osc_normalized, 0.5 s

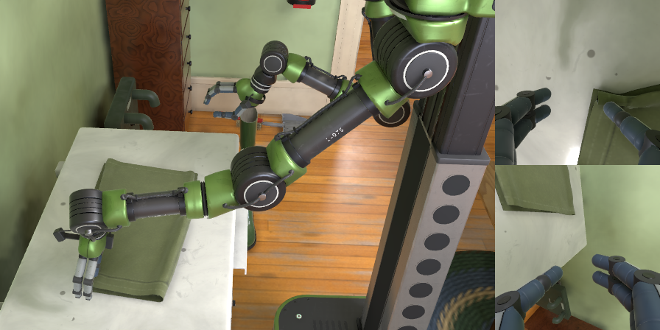R 463 -264 1033, 88 -7 -47, 47 -4 88, 35, tips 0 -27 145, 12 26 146, -12 25 146. L 715 286 901, 16 22 -96, -6 -97 -24, 64, tips 0 41 145, 12 -40 147, -12 -40 147. Base. Camera 395 1163 1929, -2 -79 -61, -100 0 4

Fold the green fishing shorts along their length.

[0.000, 0.000, 0.000, 0.000, 0.000, 0.000, 0.44, 0.000, 0.000, 0.000, 0.000, 0.000, 0.000, 0.000, 0.000, 0.000, -0.002, 0.001, -0.056, 0.000, 0.000, 0.000, -0.03, 0.000, 0.000, 0.000, 0.000, 0.000, 0.000, 0.000, 0.000, 0.000, 0.000, 0.000, 0.000]
